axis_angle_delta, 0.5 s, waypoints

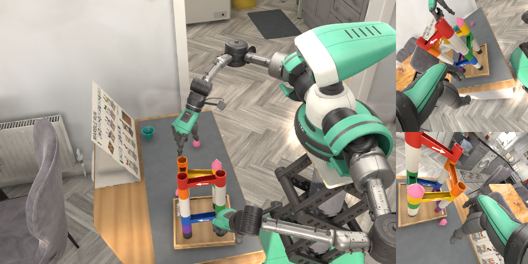R 521 -91 982, 1 0 -100, 75 66 1, 59, tips 15 -4 124, 15 95 125, 6 44 74, -10 40 66, -21 39 59. L 454 284 935, 1 0 -100, -34 94 0, 46, tips 15 -16 124, 24 -77 125, 7 -77 125, -10 -40 66, -22 -39 60. Base. Camera 647 967 1942, -12 -76 -64, -98 19 -4

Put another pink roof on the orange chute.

right position: 0.8 -0.7 -4.4; rotation: -0.14 -0.59 0.79 18.3; gripper: 3.7; thumb: 0.0 1.6 0.0; index: 0.0 -1.5 0.0; middle: 0.1 0.0 0.0; ring: 0.0 0.0 0.0; little: 0.0 0.0 0.0
left position: 0.0 0.0 0.0; rotation: 0.66 0.47 -0.58 0.1; gripper: 4.7; thumb: 0.0 0.0 0.0; index: 0.0 0.1 0.0; middle: 0.0 0.0 0.0; ring: 0.0 0.0 0.0; little: 0.0 0.0 0.0
base: 0.0 -0.1 0.0
